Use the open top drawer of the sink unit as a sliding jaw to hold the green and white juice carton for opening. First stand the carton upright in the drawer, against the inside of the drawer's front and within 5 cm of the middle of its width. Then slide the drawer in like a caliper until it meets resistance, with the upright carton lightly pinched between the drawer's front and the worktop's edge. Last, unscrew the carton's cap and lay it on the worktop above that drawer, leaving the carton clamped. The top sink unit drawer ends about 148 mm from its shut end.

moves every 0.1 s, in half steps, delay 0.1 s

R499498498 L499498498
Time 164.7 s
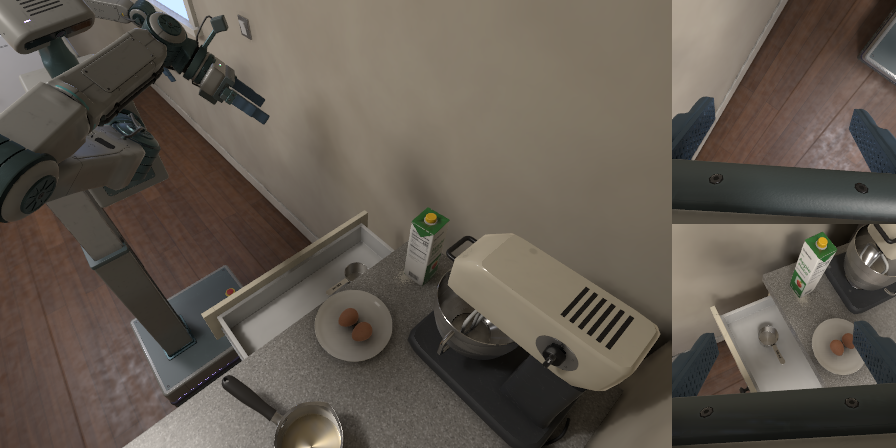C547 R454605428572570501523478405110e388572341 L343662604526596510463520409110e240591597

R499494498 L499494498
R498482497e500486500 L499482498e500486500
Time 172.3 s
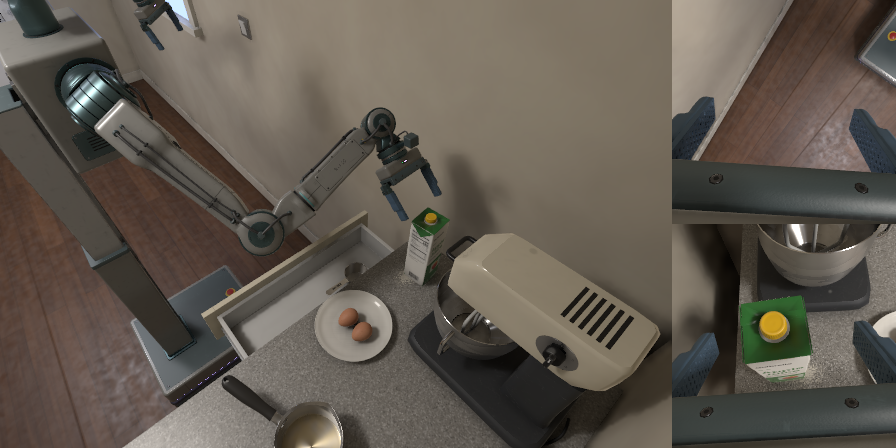C547 R541663409547570446424500435110e447659391 L343633604526596510463519409110e240562597

R497498499
hold
R500506500500498500500
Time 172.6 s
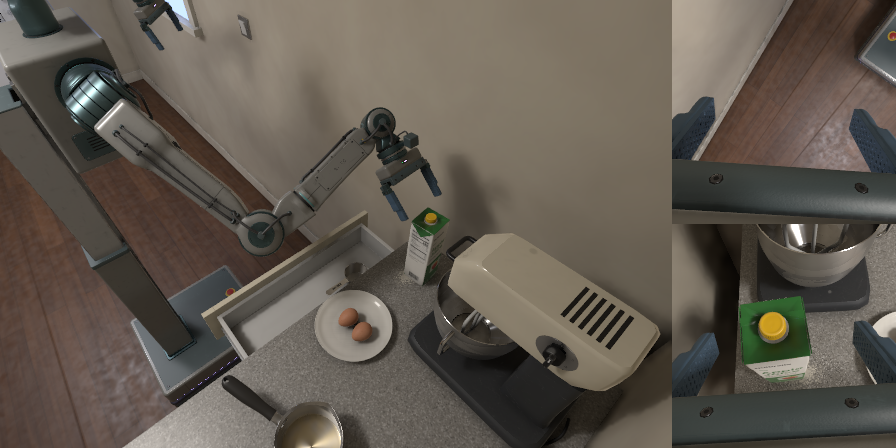C547 R540663409547570446424500435110e447659391 L343633604526596510463519409110e240562597

R506520501500494500500
R513542499500490500497
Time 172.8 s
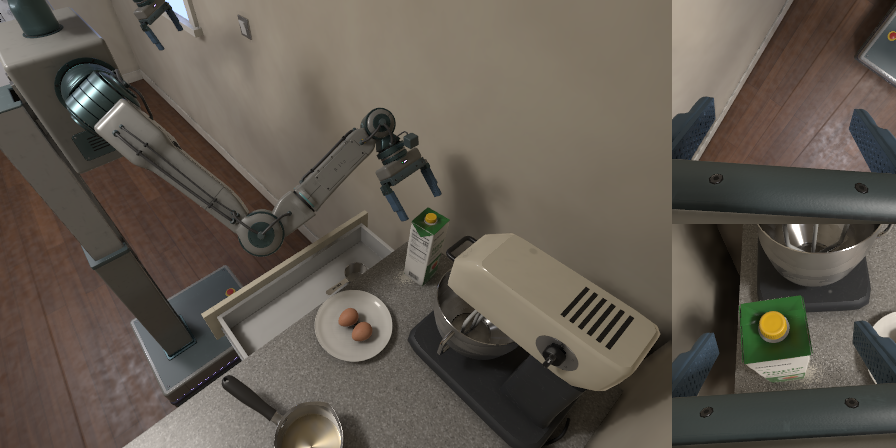C547 R541664409547570446425500434110e446659391 L343633604526596510463519409110e240562597

R523564488500490500500
R530578476500492500500
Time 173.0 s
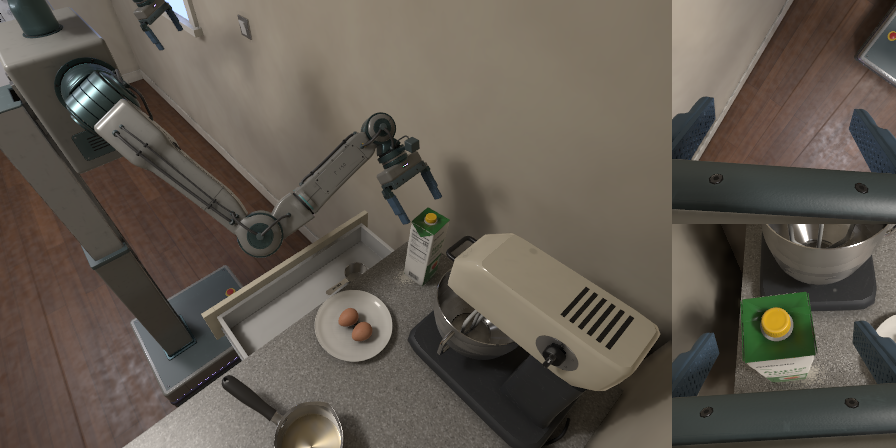C547 R542668409549570448427500432110e445660390 L343633604526596510463519409110e240562597

R534586467
R533580465502498499497
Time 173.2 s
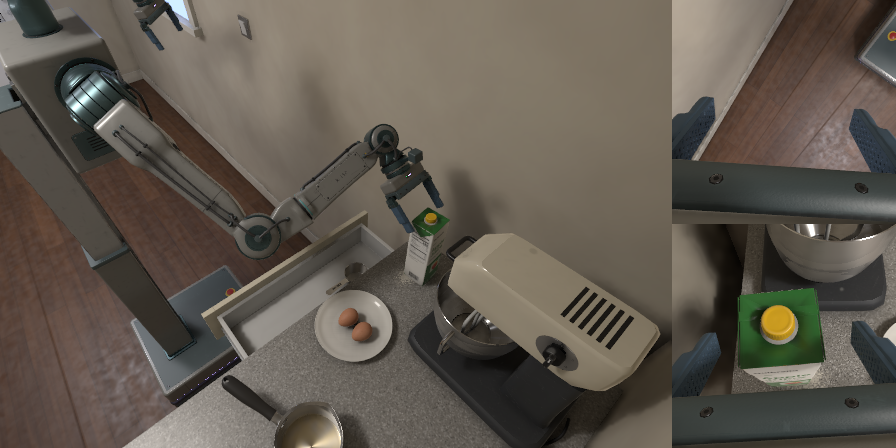C547 R545675407549570448428500431107e444662390 L343633604526596510463519409110e240563597

R527566469
R519546478502498499497
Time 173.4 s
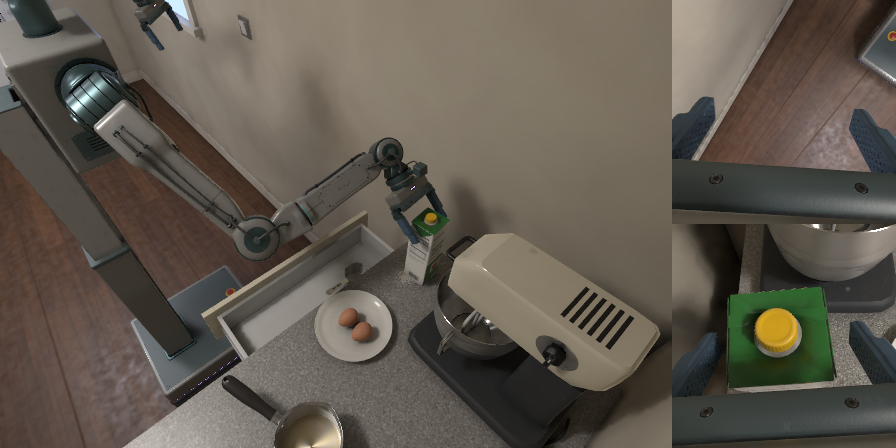C547 R548682404550570449428500430103e443662390 L343633604526596510463519409110e240563597

hold
R501508494500500500497
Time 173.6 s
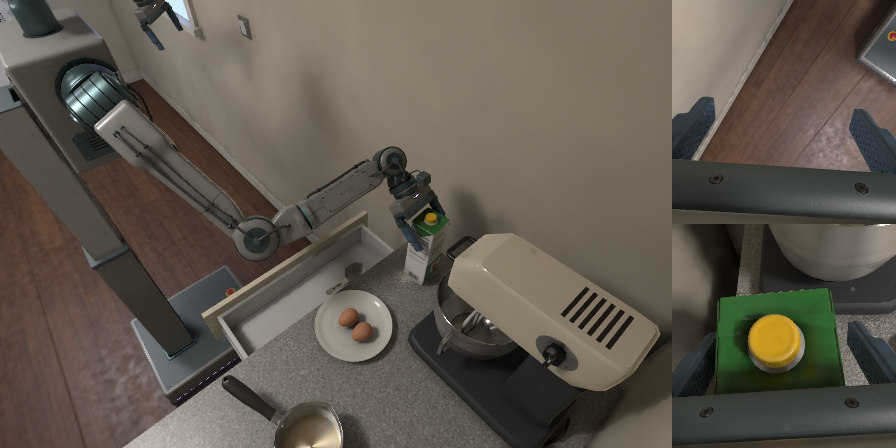C547 R550685403550570449429500430100e443663390 L344633604526596510463519409110e240562597

R499500498
R499498498500500500497
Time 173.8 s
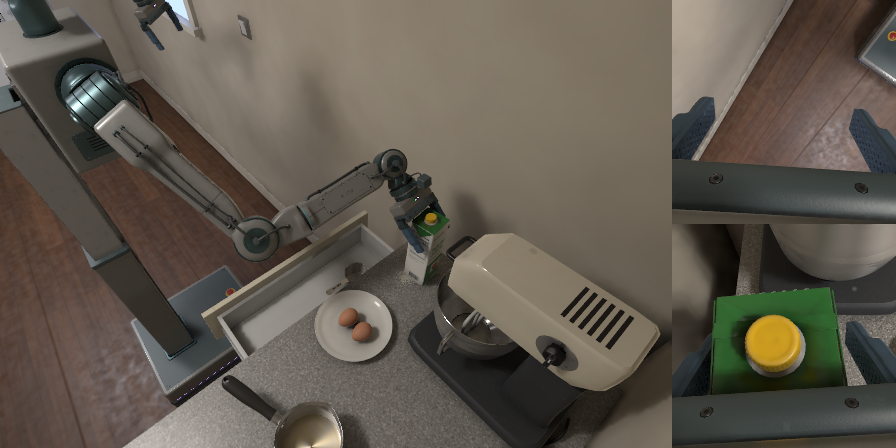C547 R550685403550570449428500430097e443663390 L343633604526596510463519409110e240562597

hold
R499498498500500500497
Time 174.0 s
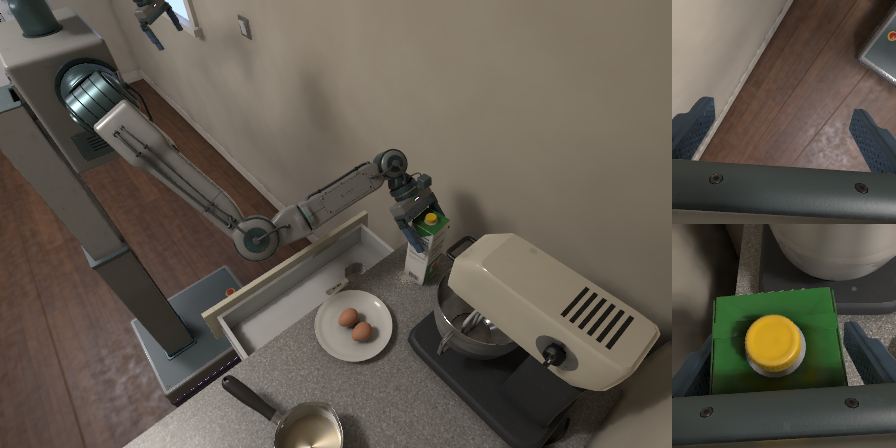C547 R550685403550570449428500430094e443663390 L343633604526596510463519409110e240562597

hold
R497496499500500500497
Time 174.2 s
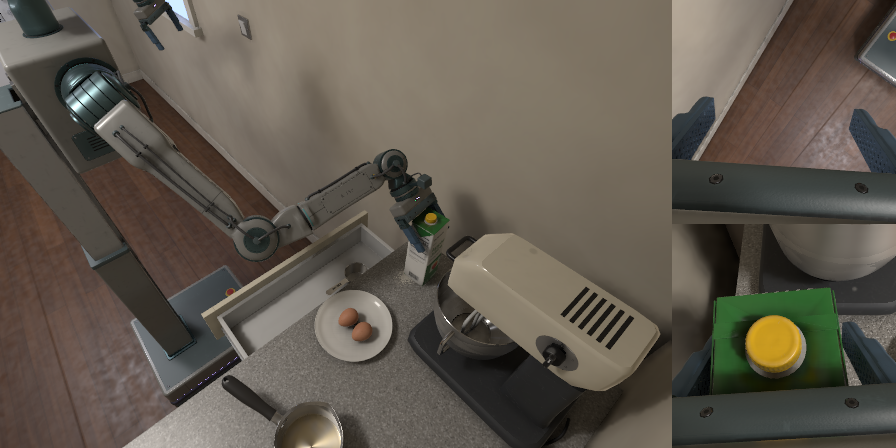C547 R550685402550570449428500430091e443663390 L343633604526596510463519409110e240562597

R497496499
R497496499500500500497
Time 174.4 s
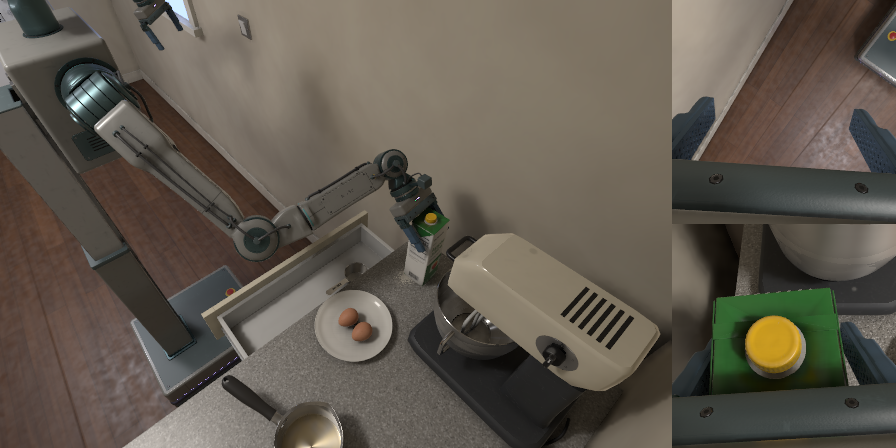C547 R550685403550570449428500430088e443663390 L343633604526596510463519409110e240562597

hold
R497498499500500500497
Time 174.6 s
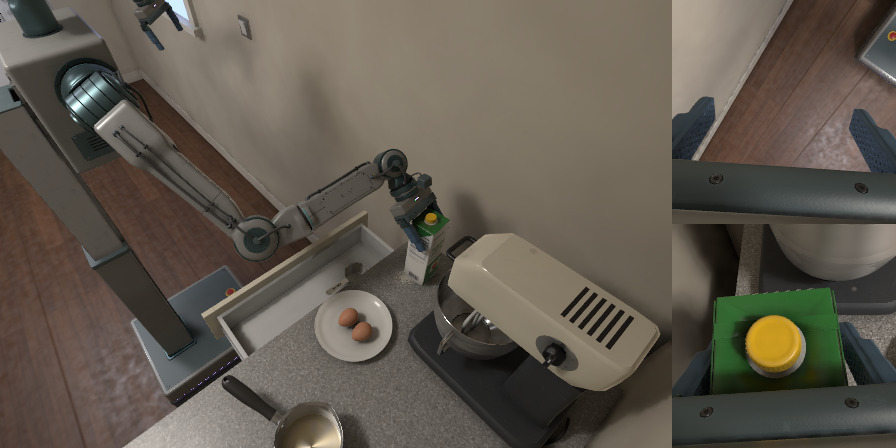C547 R550685403550570449428500430085e443663390 L343633604526596510463519409110e240562597

hold
R497498499500500500497
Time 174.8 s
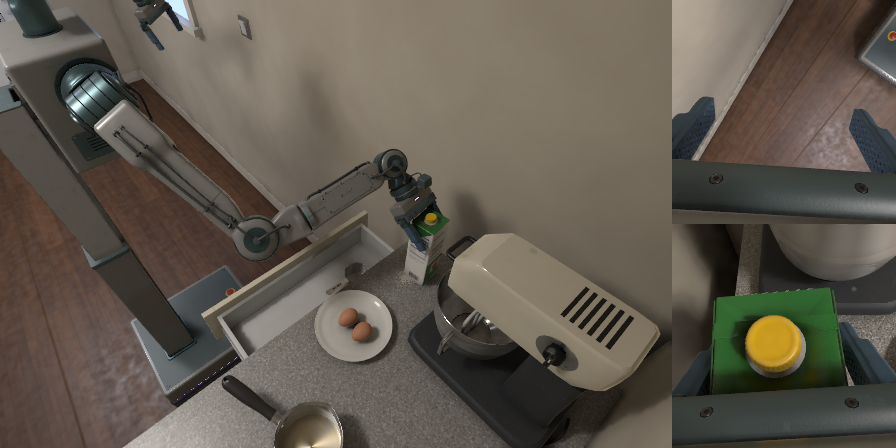C547 R550685403550570449428500430082e443663390 L343633604526596510463519409110e240562597

hold
R499496498500500500497
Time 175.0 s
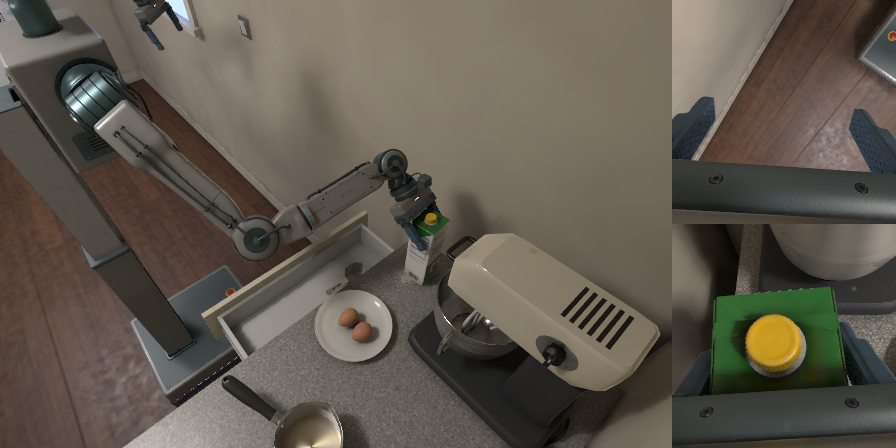C547 R550685403550570449428500430079e443663390 L343633604526596510463519409110e240562597

hold
R499496498500500500497
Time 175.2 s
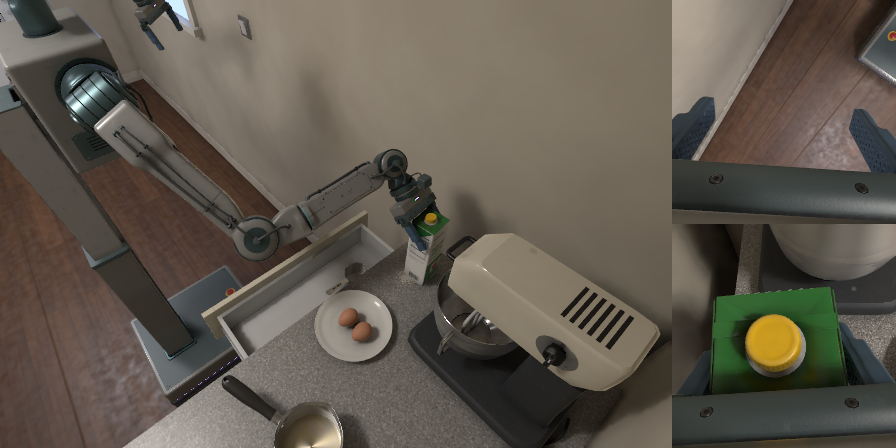C547 R550685403550570449428500430076e443663390 L343633604526596510463519409110e240562597

hold
R497498499500500500497
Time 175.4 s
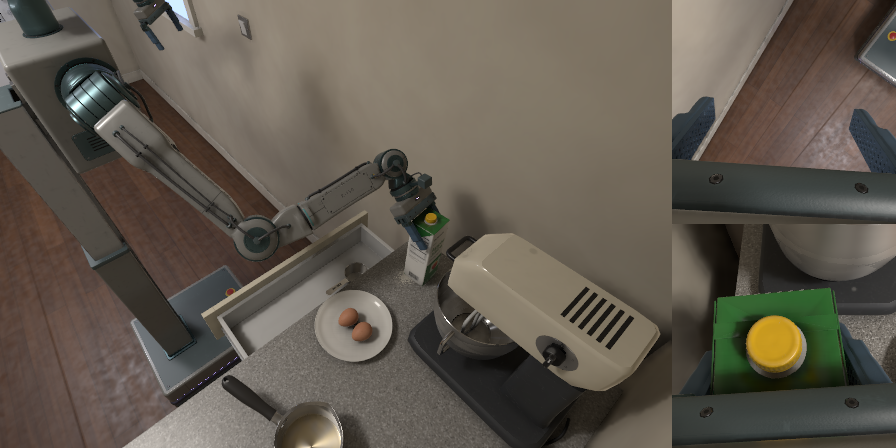C547 R550685403549570449428500430073e443663390 L343633604526596510463519409110e240562597

hold
R497498499500500500497
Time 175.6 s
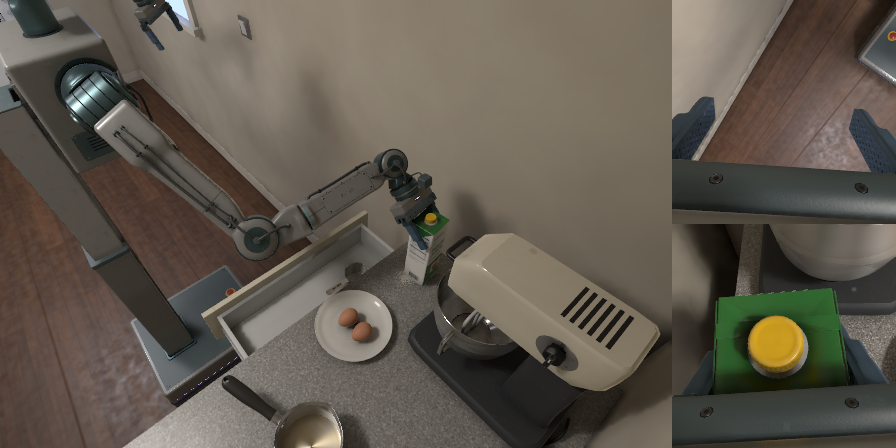C547 R550685403550570449428500430071e443663390 L343633604526596510463519409110e240562597

hold
R496498498500500500497
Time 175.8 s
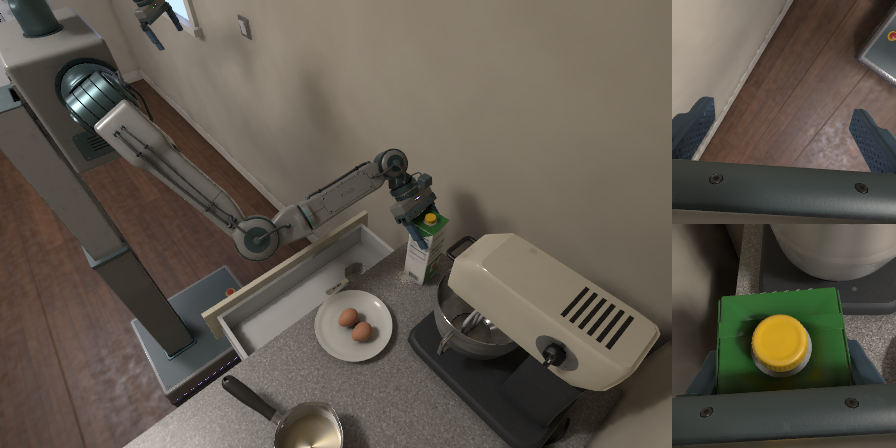C547 R550685403550570449428500430068e443663390 L343633604526596510463519409110e240562597

hold
R496498498500500500497
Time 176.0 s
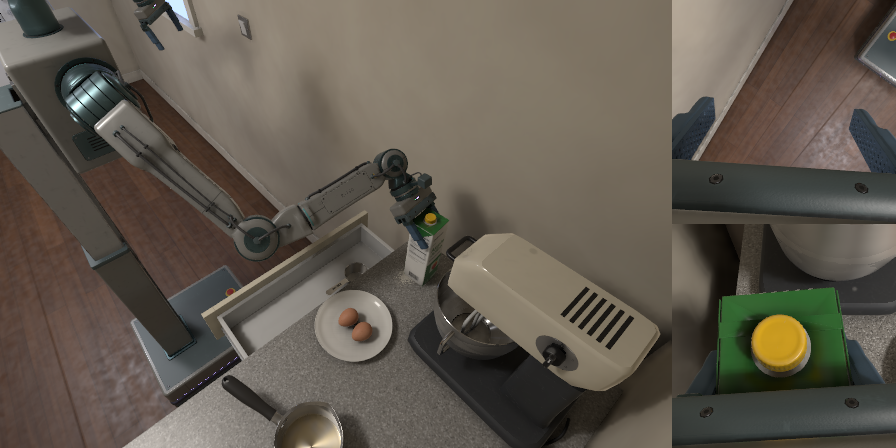C547 R550685403550570449428500430067e443663390 L343633604526596510463519409110e240562597

R496498498500500500497
R498498497500500500497
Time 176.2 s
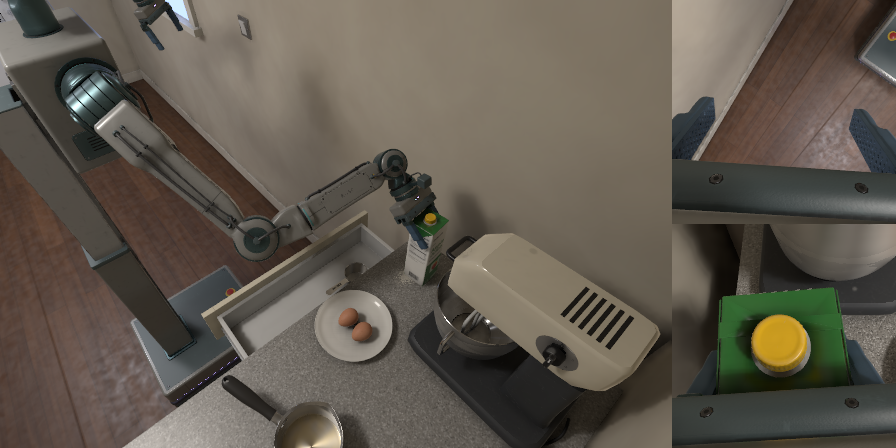C547 R550685403550570449428500430066e443663390 L343633604526596510463519409110e240562597

R499498498500500500497
R499498498500500500497
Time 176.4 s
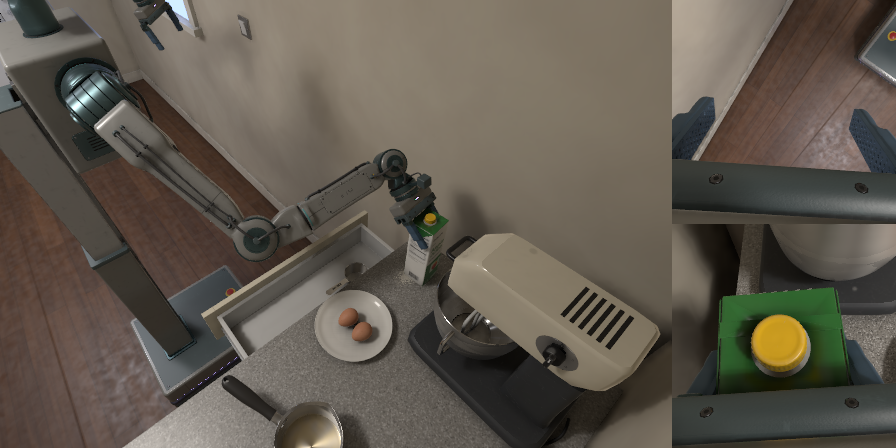C547 R550685403550570449428500430066e443663390 L343633604526596510463519409110e240562597

R497498499500500500497
R497496499500500500497
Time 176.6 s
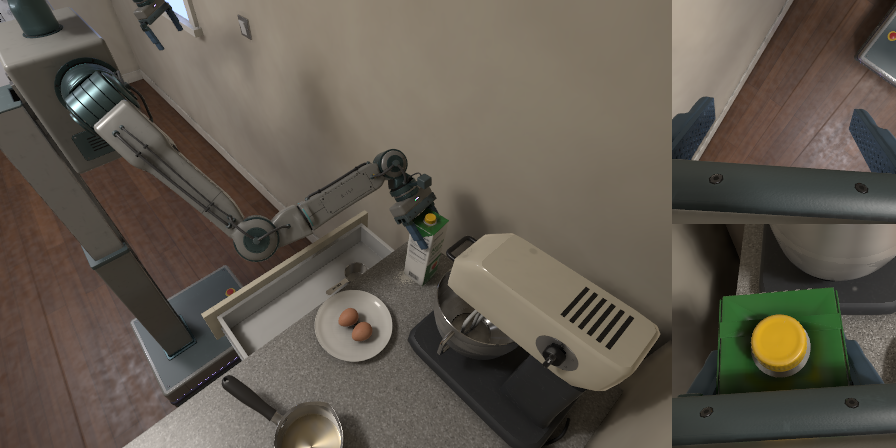C547 R550685403550570449428500430066e443663390 L343633604526596510463519409110e240562597

R496482498500500500497
R493464500500500500497
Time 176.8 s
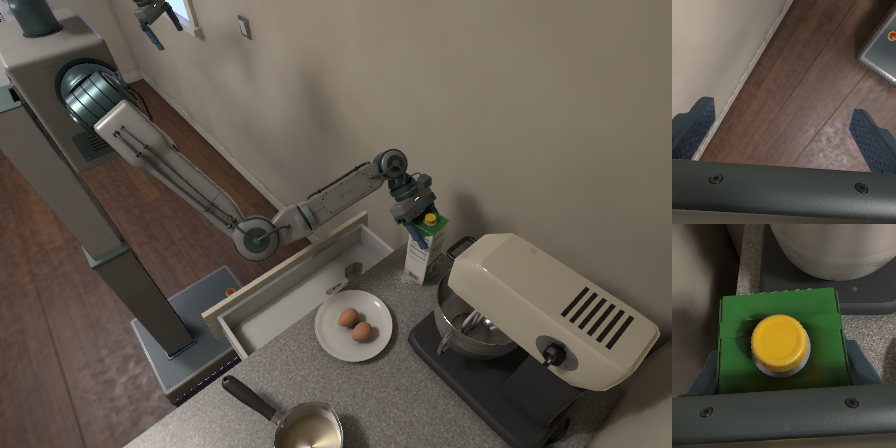C547 R550685403550570449428500430066e443663390 L344633604526596510463519409110e240562597

R474448507
R448444519500498500497
